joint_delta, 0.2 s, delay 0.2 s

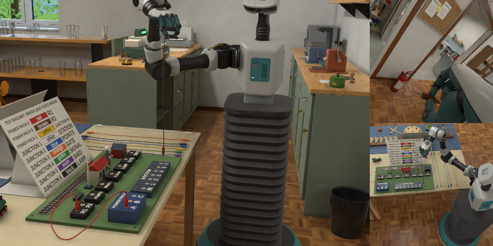R joints 75 52 99 100 -105 -6, 465 -327 1287, 24 32 -92, 57 72 40, 1, tips 18 34 107, 19 55 108, 7 46 63, -10 43 56, -22 41 51. Torso joints 293. Base. Camera 2107 35 1416, -95 -18 -26, -19 98 2

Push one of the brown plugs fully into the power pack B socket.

R500500500500500500499t501507497i502491494m500500500r500500500l500500501 B578500500
